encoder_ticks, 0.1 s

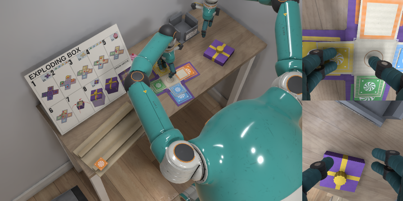R joints 133 68 -119 76 119 -72 78, 600 -321 887, -1 -1 -100, 59 -80 0, 57, tips 0 -38 145, 12 37 146, -12 37 146. L joints 114 20 -81 59 -86 86 -121, 552 -64 805, -6 2 -100, -100 6 7, 47, tips 0 33 145, 12 -32 146, -12 -31 146. Torso joints 387. Base. Camera -162 503 2021, 43 -29 -85, -56 -83 0
3557,2820,694,2910,3403,1225,2935,57,0,-38,145,12,37,146,-12,37,146,3342,2276,1132,2714,1069,3027,669,47,0,33,145,12,-32,146,-12,-31,146,387,0,0,2048

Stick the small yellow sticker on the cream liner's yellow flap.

3557,2820,694,2909,3403,1225,2934,58,0,-38,145,12,37,146,-12,37,146,3338,2291,1132,2756,1067,3024,696,47,0,33,145,12,-32,147,-12,-31,147,387,0,0,2048
